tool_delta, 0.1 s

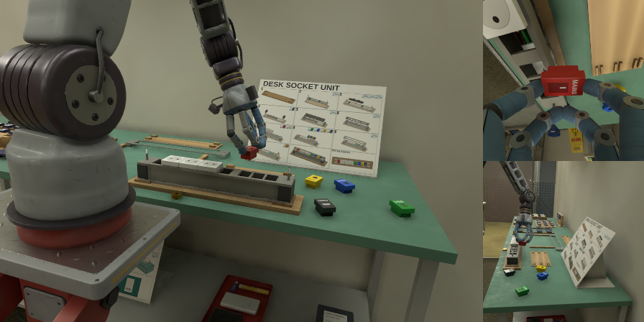R 40 195 759, 38 90 -22, 50 0 87, 42, tips 18 -29 146, 18 29 146, -18 4 146, -18 -6 146. Base. Camera 322, 1 30 95, 100 -4 0

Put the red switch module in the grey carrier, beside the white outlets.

R555474471496501490485t500519494i500473491m500473484r500526485
